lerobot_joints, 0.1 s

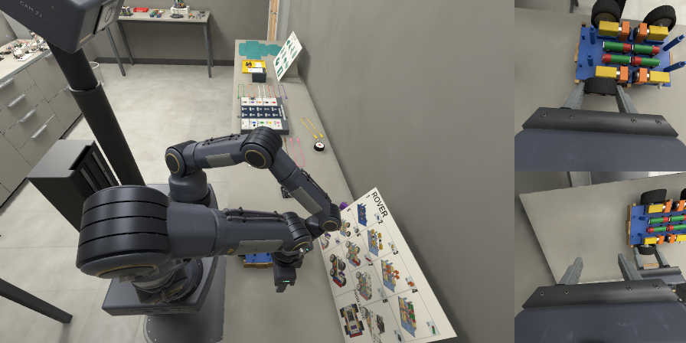R joints -29 13 -19 119 -19 54 23, 363 -187 191, 0 0 -100, 2 100 0, 66. L joints -37 71 -24 71 19 81 17, 411 -36 52, -56 0 -83, 0 100 -1, 56. Torso joints 524. Base. Camera 263 -437 853, 7 70 -71, 100 -5 4
{"right_j1.pos": -28.6, "right_j2.pos": 12.5, "right_j3.pos": -19.0, "right_j4.pos": 118.7, "right_j5.pos": -19.3, "right_j6.pos": 54.5, "right_j7.pos": 22.8, "right_grip.pos": 60, "left_j1.pos": -37.1, "left_j2.pos": 71.2, "left_j3.pos": -23.7, "left_j4.pos": 70.9, "left_j5.pos": 18.9, "left_j6.pos": 81.0, "left_j7.pos": 16.9, "left_grip.pos": 51, "t1.pos": 523.6, "forward.pos": 0.0, "left.pos": 0.0, "turn_left.pos": 0.0}

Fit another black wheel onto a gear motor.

{"right_j1.pos": -28.7, "right_j2.pos": 12.2, "right_j3.pos": -18.9, "right_j4.pos": 119.1, "right_j5.pos": -19.4, "right_j6.pos": 54.5, "right_j7.pos": 23.1, "right_grip.pos": 60, "left_j1.pos": -38.3, "left_j2.pos": 70.1, "left_j3.pos": -23.4, "left_j4.pos": 74.9, "left_j5.pos": 19.2, "left_j6.pos": 79.2, "left_j7.pos": 17.1, "left_grip.pos": 42, "t1.pos": 523.6, "forward.pos": 0.2, "left.pos": 0.0, "turn_left.pos": 0.0}
